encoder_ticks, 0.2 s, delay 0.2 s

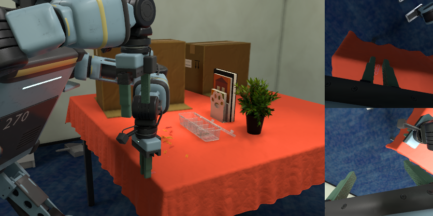R joints 146 25 -90 93 -69 98 -110, 497 -88 273, 0 0 -100, 0 100 0, 110. L joints 112 27 -93 108 79 -85 126, 455 77 9, -1 -1 -100, -71 71 0, 17. Torso joints 323. Camera 760 -740 469, -28 92 -28, 96 29 0
3705,2329,1021,3110,1268,3162,797,110,3321,2356,993,3273,2951,1079,3484,17,323

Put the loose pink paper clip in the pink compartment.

3705,2329,1021,3110,1268,3162,797,110,3328,2358,999,3278,2959,1071,3485,7,323
